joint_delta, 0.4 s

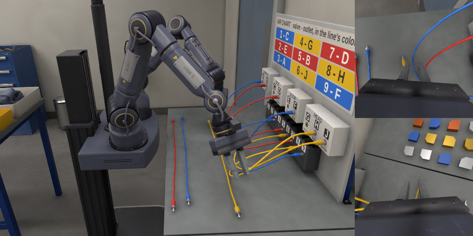R joints -13 22 -49 106 -33 23 66, 446 -502 144, 29 -42 -86, -92 -37 -13, 24. L joints -15 45 15 99 -61 75 141, 469 132 104, 13 49 -86, 97 -24 0, 24. Torso joints 529. Base. Camera 261 -1207 639, 1 92 -40, 100 -2 -3

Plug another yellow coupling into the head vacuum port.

R512695467455567513668500 L527530483536514477623500 B500500500
